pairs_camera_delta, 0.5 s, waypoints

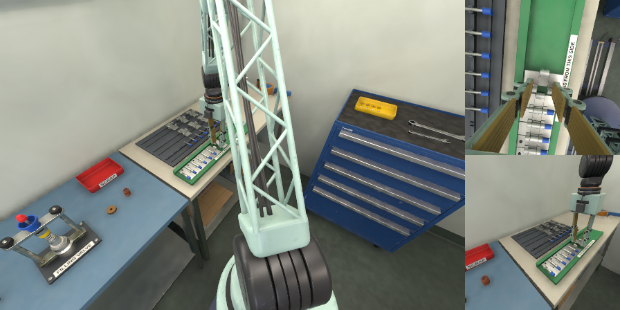R -77 -74 1034, 0 72 70, 82 40 -41, 41. Camera 726, 0 -72 -70

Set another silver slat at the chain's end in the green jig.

position x=-11 y=+14 z=+1 rotation rx=+0.1 ry=-0.1 rz=-0.2 grip=-10
